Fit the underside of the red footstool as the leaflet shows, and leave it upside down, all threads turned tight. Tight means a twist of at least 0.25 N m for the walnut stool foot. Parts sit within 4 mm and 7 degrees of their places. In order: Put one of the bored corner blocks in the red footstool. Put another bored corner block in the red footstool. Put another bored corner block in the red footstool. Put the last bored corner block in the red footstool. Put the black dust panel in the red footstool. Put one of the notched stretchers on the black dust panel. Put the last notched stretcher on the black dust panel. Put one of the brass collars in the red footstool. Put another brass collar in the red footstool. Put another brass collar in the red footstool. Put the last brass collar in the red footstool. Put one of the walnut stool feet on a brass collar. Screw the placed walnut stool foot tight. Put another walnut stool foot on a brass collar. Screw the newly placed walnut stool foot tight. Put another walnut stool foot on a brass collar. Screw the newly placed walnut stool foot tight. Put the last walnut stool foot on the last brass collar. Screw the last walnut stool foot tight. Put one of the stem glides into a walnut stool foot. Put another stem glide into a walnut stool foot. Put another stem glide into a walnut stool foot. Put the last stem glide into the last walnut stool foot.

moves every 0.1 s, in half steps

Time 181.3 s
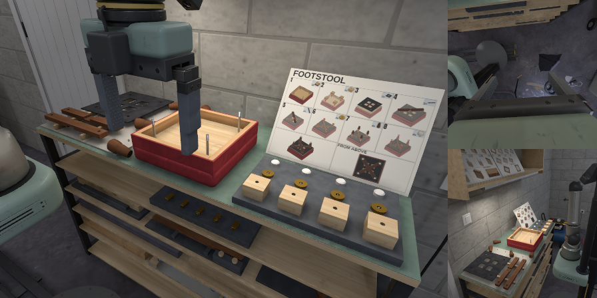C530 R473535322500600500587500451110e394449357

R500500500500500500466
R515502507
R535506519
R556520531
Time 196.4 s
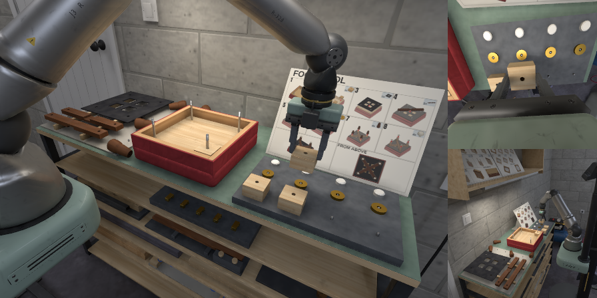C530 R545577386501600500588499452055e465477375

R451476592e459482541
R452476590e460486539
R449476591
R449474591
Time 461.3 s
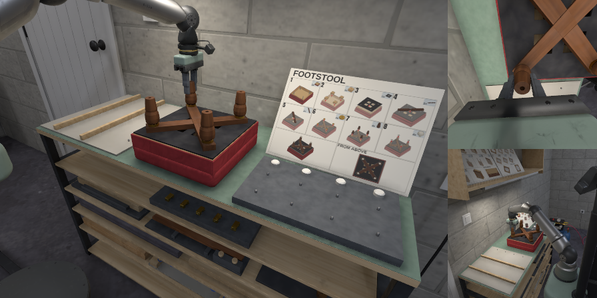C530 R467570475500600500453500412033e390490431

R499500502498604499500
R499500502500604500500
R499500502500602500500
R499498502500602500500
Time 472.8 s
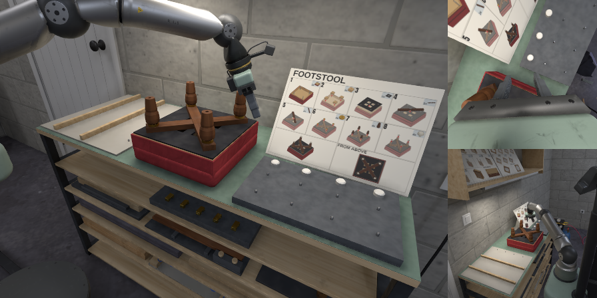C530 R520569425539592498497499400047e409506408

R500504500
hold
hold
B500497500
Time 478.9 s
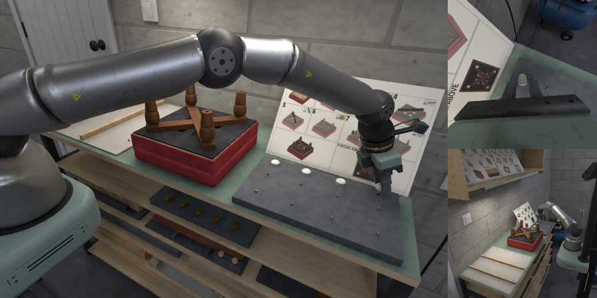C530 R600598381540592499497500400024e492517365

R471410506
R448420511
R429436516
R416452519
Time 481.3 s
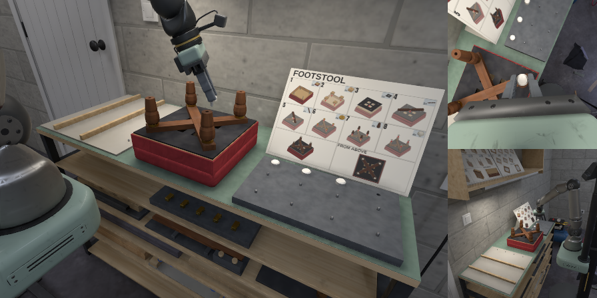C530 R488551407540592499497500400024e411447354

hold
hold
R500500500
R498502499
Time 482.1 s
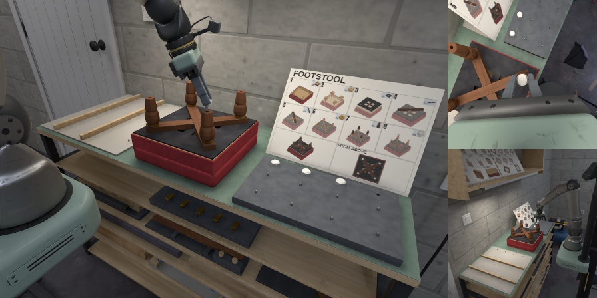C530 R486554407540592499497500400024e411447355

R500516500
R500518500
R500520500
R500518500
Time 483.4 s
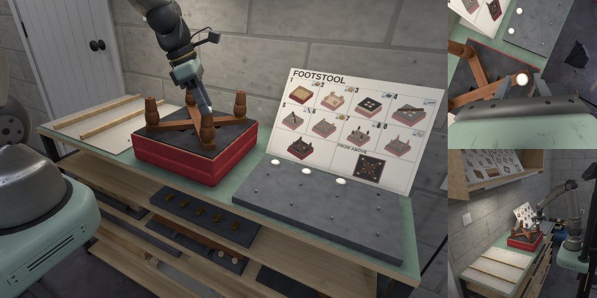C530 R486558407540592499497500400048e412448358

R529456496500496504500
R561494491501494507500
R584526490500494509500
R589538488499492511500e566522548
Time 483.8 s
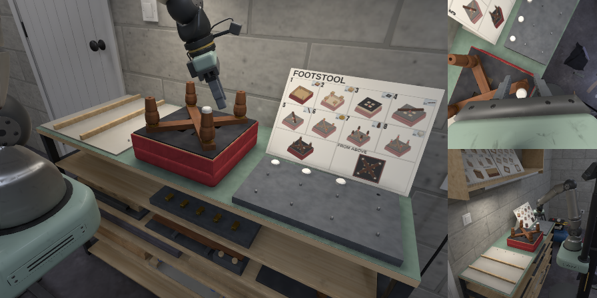C530 R498555405535594501501500400048e417449361

R588540486500492509500e576526542
R588542486500492509500e579530534
R585542489498492508500
R586542487498492508500
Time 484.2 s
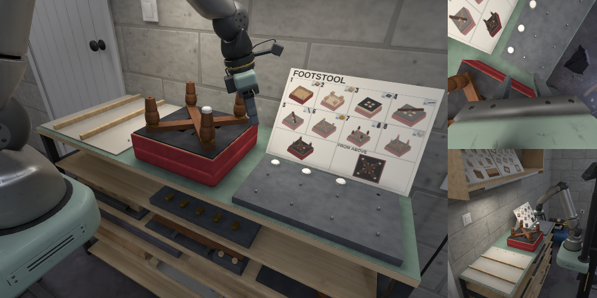C530 R518565402527596502507500400048e435456369

R586542487500492509500
R587542488500492509500
R587542488499492511500
R586542487499492511500
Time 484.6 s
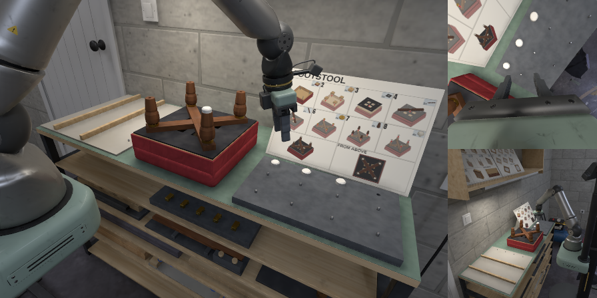C530 R537574399519598503514500401048e455467372

R586542487498492508500
R585542489498492508500
R586542487498492508500
R588542486498492508500
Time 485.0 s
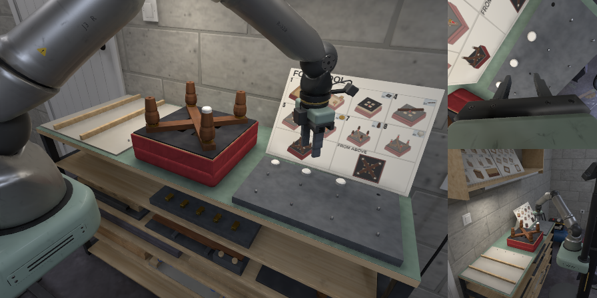C530 R556584396511599502520500402048e473484372

R586542487498492508500
R585542489498492508500
R573534490499492506500
R554526492498494504500
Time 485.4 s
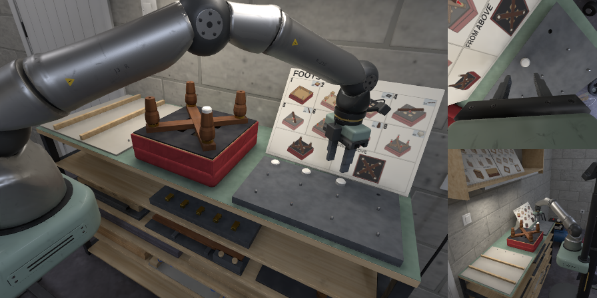C530 R573592393505600501525500403048e488509370

R533514495499498502500
hold
hold
hold
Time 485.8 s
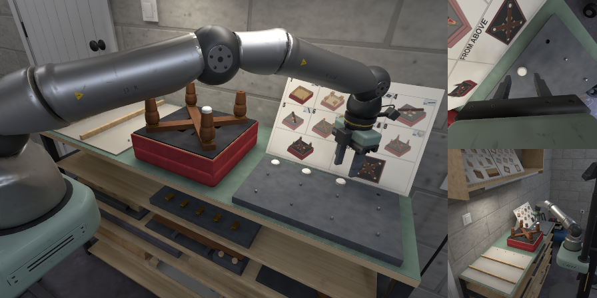C530 R578595392503600501527500404048e491519369

hold
R502518501
R502538501
R501544503
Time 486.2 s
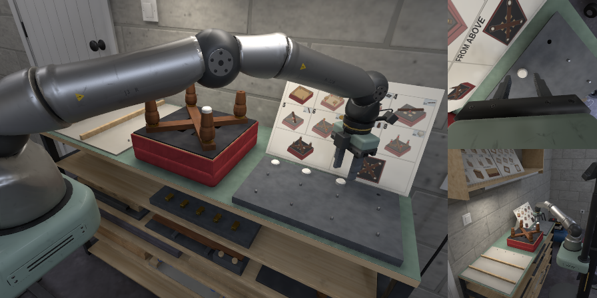C530 R579599393503600501527500404048e491521370

R499536502
R500528500
R500522500
R500510500
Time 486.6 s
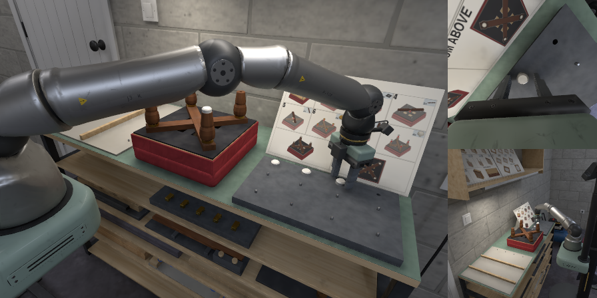C530 R579605393503600501527500404048e492525370

hold
hold
R500500500500500500460
R500500500500500500460
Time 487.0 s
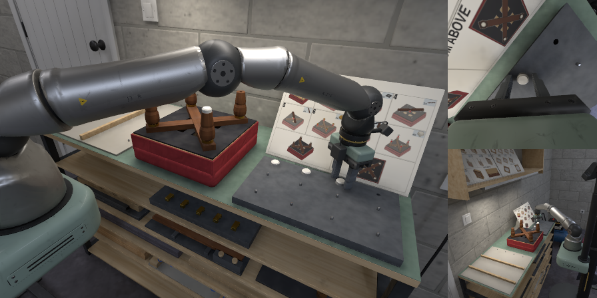C530 R579606393503600501527500404043e492525370

R500500500500500500460
R500500500500500500490
R497484501500500500490
R497452503500500500490
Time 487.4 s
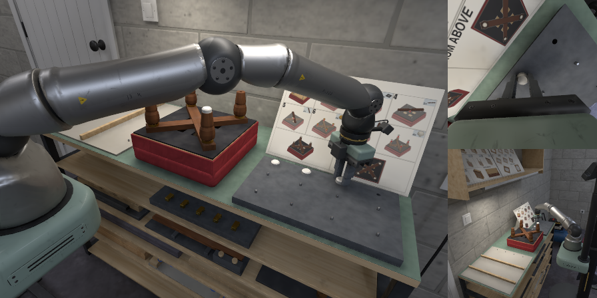C530 R579603393503600501527500404024e492523370

R481434518
R456440539
R439446551
R433448555
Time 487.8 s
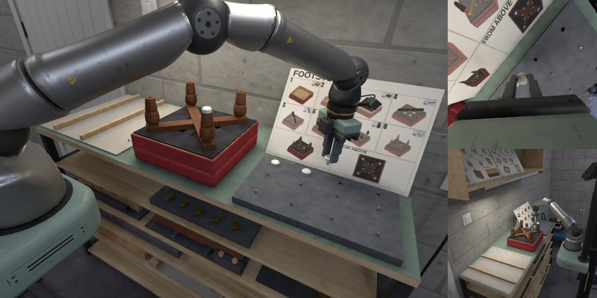C530 R570591400504600501527500404024e485507374

R435448556
R435448556
R435450556
R435450556
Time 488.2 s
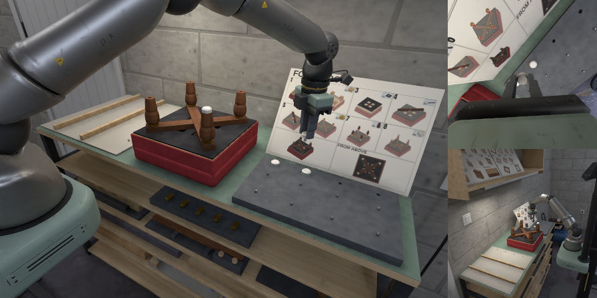C530 R554578414504600501527500404024e474491379

R435450556
R435448554
R435448556
R435450556
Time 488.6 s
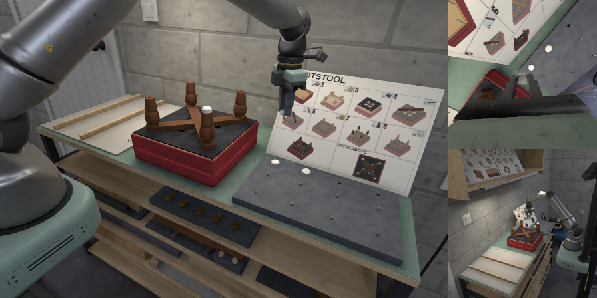C530 R539567427504600501527500404024e464481383

R435450556
R435450556
R435450556
R435450556
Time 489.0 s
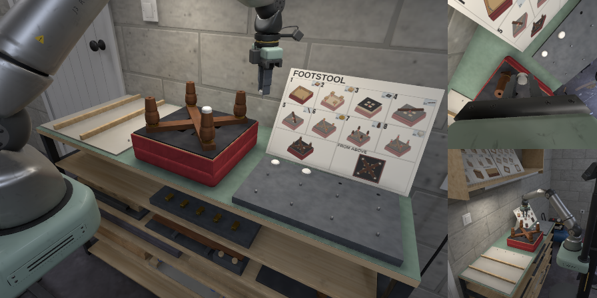C530 R526557438504600501527500404024e453474386

R435452556
R435456556
R449476544
R471510524
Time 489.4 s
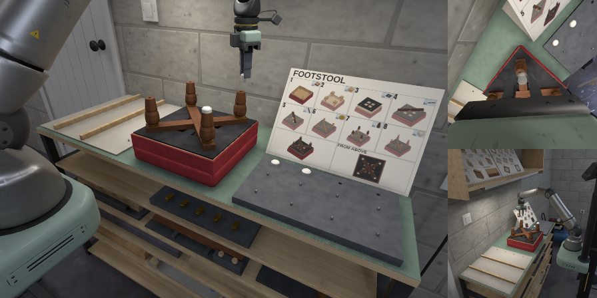C530 R512549450504600501527500404024e446470389

R489526510
hold
hold
hold
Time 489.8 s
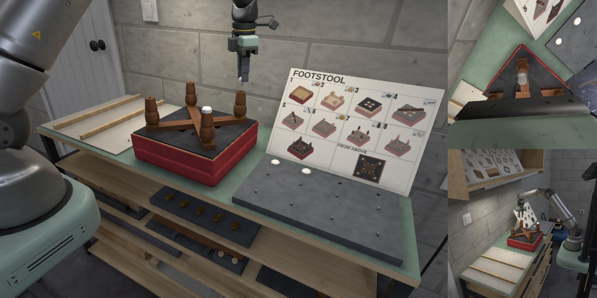C530 R511551451503600501527500404024e445471390

R496512498
R495522497
R496522498
R498518499
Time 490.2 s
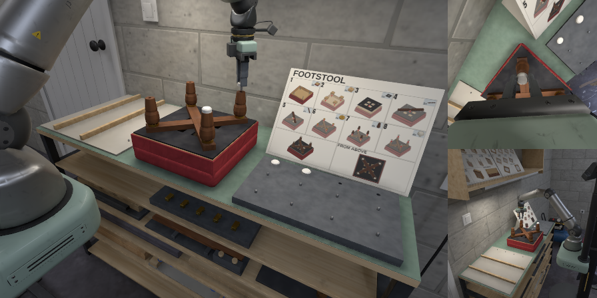C530 R510555451503600501527500404024e445471390

R500516500
R500518500
R500520500
R500518500
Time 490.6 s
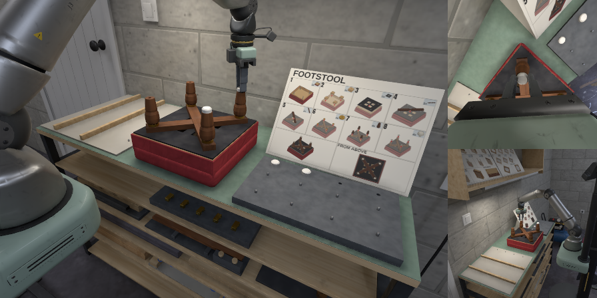C530 R510559451503600501527500404024e446472391

R500510500
hold
hold
R500504500500500500524
hold
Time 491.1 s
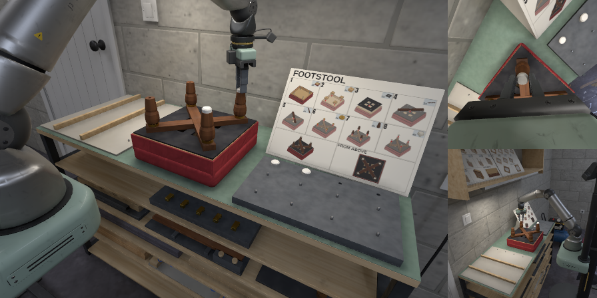C530 R510560451503600501527500404044e446472391

hold
hold
R501482498
R503450497
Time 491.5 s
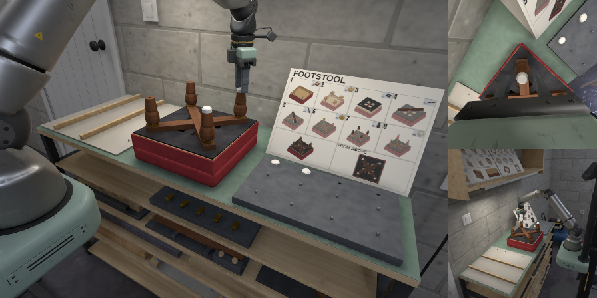C530 R510557450503600501527500404048e446472391

R517446483500496500500
R540472461500492500500
R558506445499492502500
R563534441499492502500
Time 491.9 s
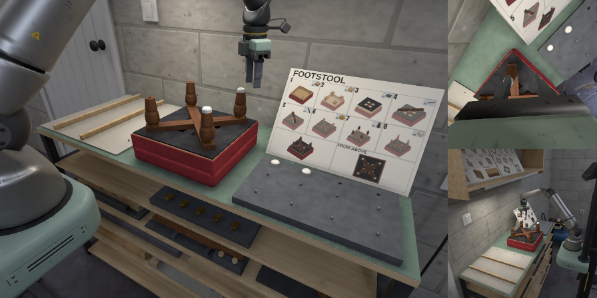C530 R520554441503600501532500405048e449471387

R563552441499490502500
R561556440499490502500
R561556440500492500500
R562554443500492500500
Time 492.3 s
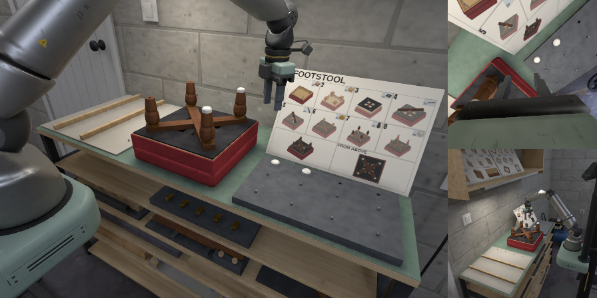C530 R534566428501600501539500408048e458476383

R562554443499490502500
R563554441500490500500e550536477
R561556440498490499500e549538474
R561554440498490499500
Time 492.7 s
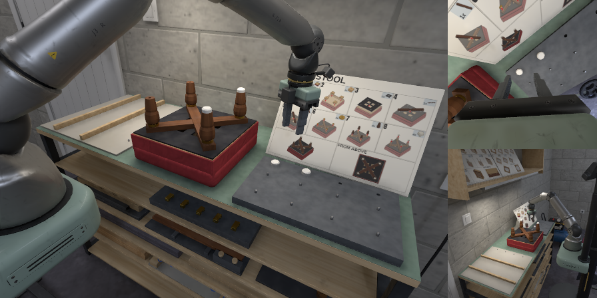C530 R547578414501600500546500411048e470485379

R559556444500492500500
R556560446500492500500
R541558459500494500500
R520552481
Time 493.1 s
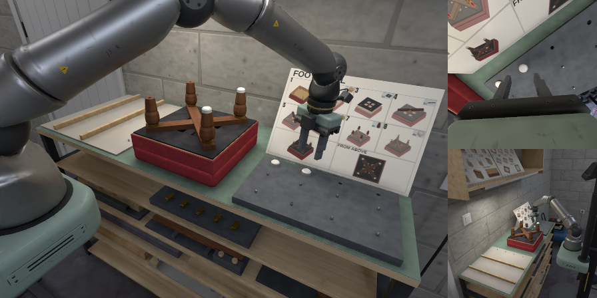C530 R558591404500600500550500414048e480496374

R507534494500498500500
hold
R500502500
hold
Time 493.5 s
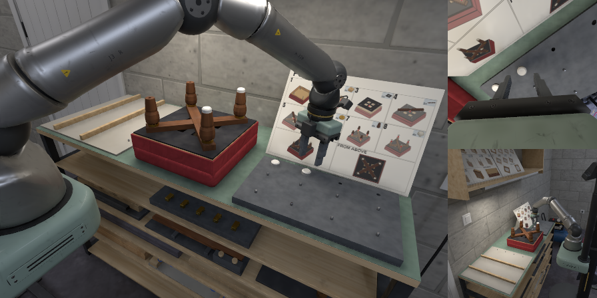C530 R558594404500600500551500414048e481499374

R500500500
R500510500
R497530501
R497542501
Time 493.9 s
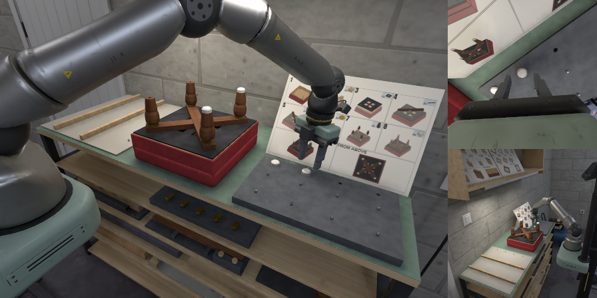C530 R558599404500600500551500414048e482500375

R497542501
R498534499
R500524500
R500516500
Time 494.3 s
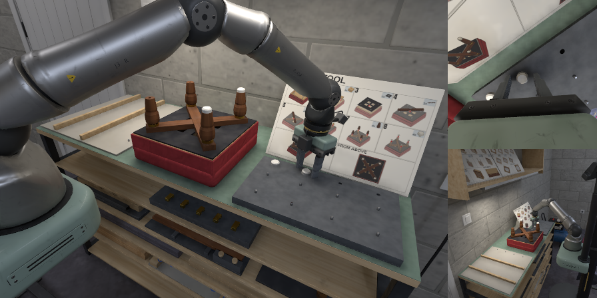C530 R558606404500600500551500414048e483504375

hold
hold
hold
R500500500500500500460
R500500500500500500460
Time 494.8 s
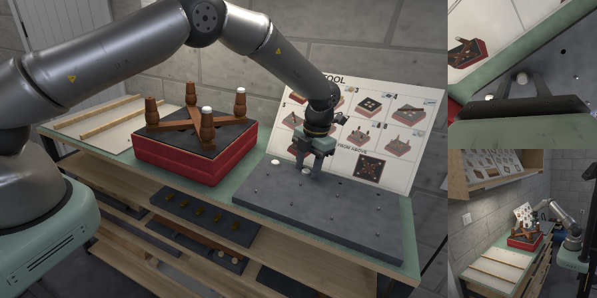C530 R558606404500600500551500414039e483504375

R500500500500500500461
hold
R500482500
R497450501
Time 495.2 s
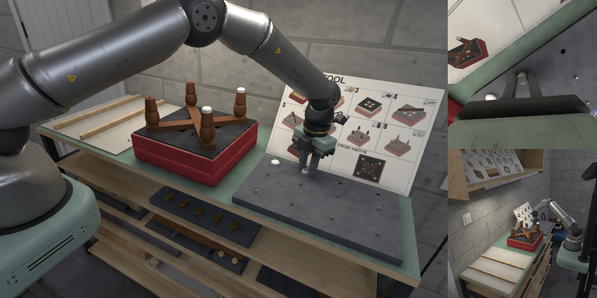C530 R558605404500600500551500414024e483503375

R481430509
R453432525
R430444536
R420454540
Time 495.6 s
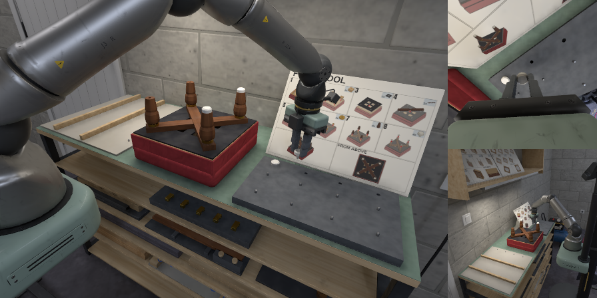C530 R551592408500600500551500414024e475490376

R417460541
R414462542
R415462545
R415462545
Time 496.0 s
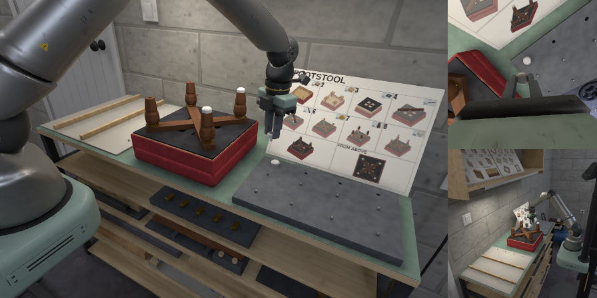C530 R529581419500600500551500414024e462477379

R417462545
R418462548
R421462552
R424460555
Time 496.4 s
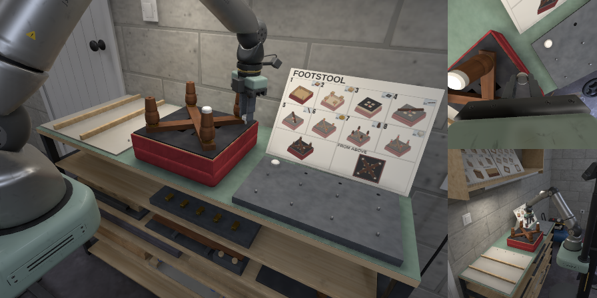C530 R511573429500600500551500414024e449468381

R425460558
R428460561
R430460565
R434460566
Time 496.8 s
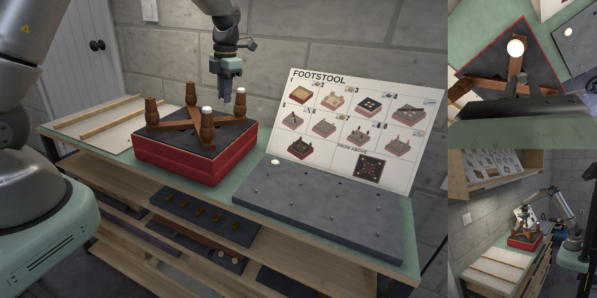C530 R495564443500600500551500414024e440464384

R437460570
R439462571
R440460572
R440460573
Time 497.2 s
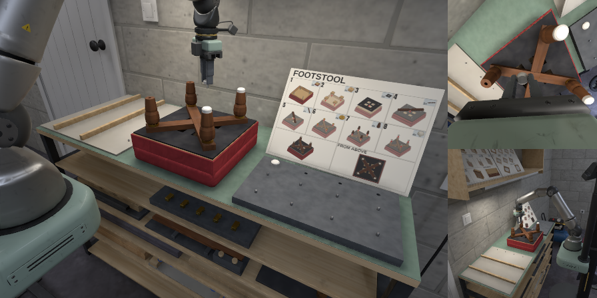C530 R481555459500600500551500414024e434464389

R440464572500502500500
R440466572
R453484558
R473516534
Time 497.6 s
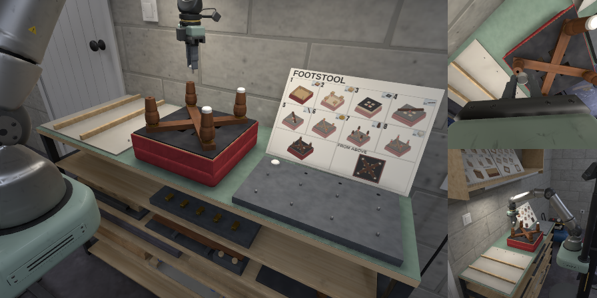C530 R469548474500600500550500414024e430467396

R490528513
hold
R500502500
hold
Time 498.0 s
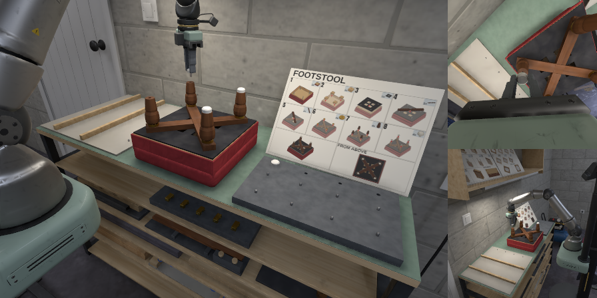C530 R467552476500600500550500414024e430468397

hold
R497510497
R496520494
R497522497
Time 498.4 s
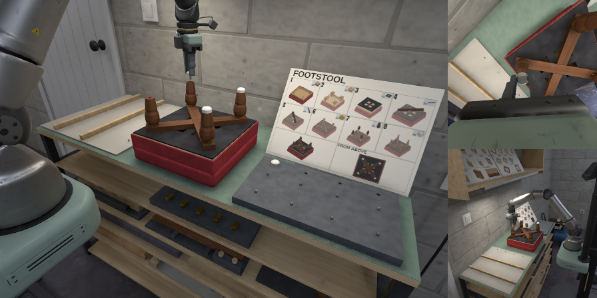C530 R467554475500600500550500414024e429468397

R498518499
R500516500
R500516500
R500520500
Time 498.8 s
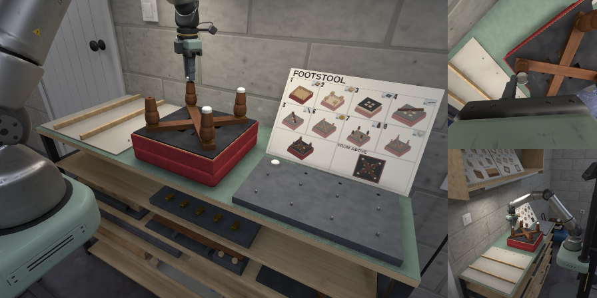C530 R467558475500600500550500414024e430469398

R500520500
R500512500
hold
hold
R500504500500500500524
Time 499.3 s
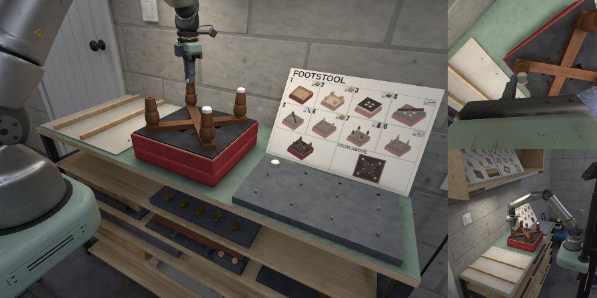C530 R467560475500600500550500414024e430469399

hold
hold
hold
R501482498
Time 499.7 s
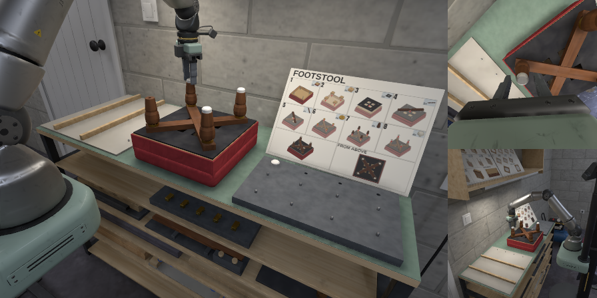C530 R467561475500600500550500414048e430470399

R503450497
R518434484
R545442466
R566466449
